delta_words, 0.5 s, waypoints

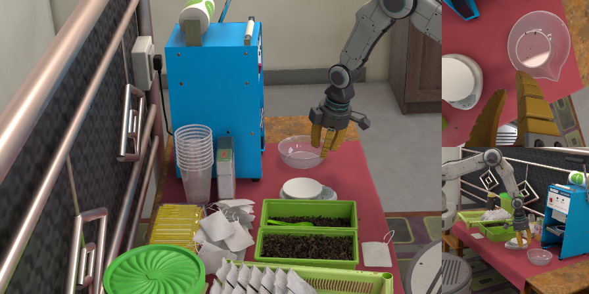R 230 945 1722, -18 97 15, 19 -12 98, 34. Camera 1024, -3 47 88, 100 5 0

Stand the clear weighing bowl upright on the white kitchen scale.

R left 1 down 31 away 37 cw 3 open 1
